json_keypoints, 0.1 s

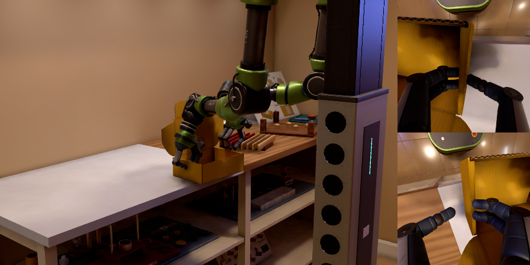R 432 -138 70, 6 19 -98, 9 98 20, 27, tips 0 -22 129, 12 22 130, -12 21 131. L 456 100 45, 9 -17 -98, 12 98 -16, 4, tips 0 11 129, 12 -10 130, -12 -10 130. Base. Camera -718 1454 563, 62 -75 -21, -77 -64 -1
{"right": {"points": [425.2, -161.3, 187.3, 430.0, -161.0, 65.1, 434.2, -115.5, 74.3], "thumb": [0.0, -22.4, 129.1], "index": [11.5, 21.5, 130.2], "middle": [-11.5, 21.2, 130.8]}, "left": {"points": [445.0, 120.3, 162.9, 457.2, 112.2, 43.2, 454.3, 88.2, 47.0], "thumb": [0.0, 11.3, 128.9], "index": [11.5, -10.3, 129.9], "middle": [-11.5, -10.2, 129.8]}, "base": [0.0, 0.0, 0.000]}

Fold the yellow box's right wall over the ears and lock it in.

{"right": {"points": [422.2, -162.0, 197.4, 425.9, -169.5, 74.4, 431.2, -113.5, 84.3], "thumb": [0.0, -22.2, 129.2], "index": [11.5, 30.4, 139.8], "middle": [-11.5, 31.3, 137.5]}, "left": {"points": [450.4, 116.3, 162.4, 462.2, 105.9, 43.0, 459.8, 86.3, 46.1], "thumb": [0.0, 2.6, 124.1], "index": [11.5, -2.3, 125.0], "middle": [-11.5, -2.4, 125.1]}, "base": [0.1, 0.0, 0.000]}
